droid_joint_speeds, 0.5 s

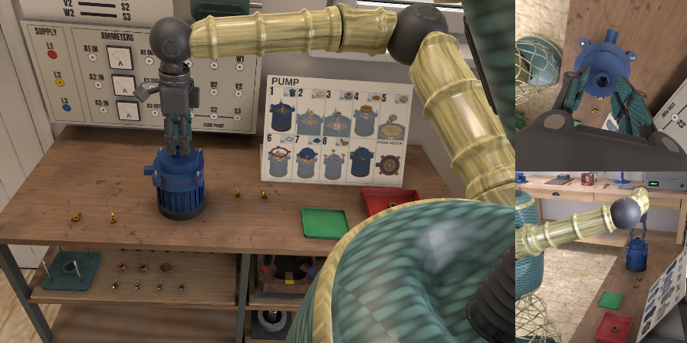R joints 110 17 79 95 109 84 5, 707 112 205, 0 0 -100, 94 -34 0, 48. Torso joints 557. Base. Camera -17 257 693, 71 -35 -62, -38 -92 7

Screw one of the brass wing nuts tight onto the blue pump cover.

[0.19, 0.28, -0.19, 0.22, 0.23, 0.02, 1.47, 0.77, -0.001, 0.000, 0.000, 0.000]
